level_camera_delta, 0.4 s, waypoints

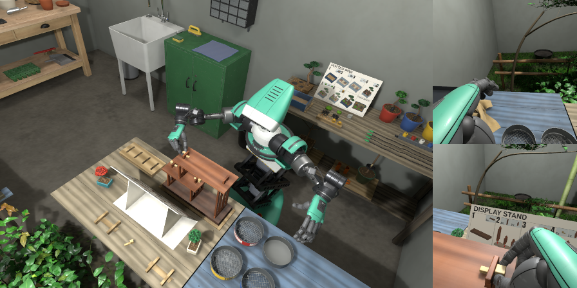R -78 990 954, 37 82 -44, -62 -13 -77, 2, tips 15 34 124, 16 58 125, 6 44 65, -9 39 59, -20 38 54. L 372 912 550, -55 83 -1, 18 14 97, 96, tips 15 31 112, 21 -124 112, 4 -124 114, -12 -125 109, -29 -121 88. Base. Camera 2112, 6 69 72, 100 -9 0

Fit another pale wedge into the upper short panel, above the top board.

R500500500499500500502t500499500i500502500m500500500r499500500l501500500 L500500501t500500500i500500500m500500500r500500500l499500500 B500500500
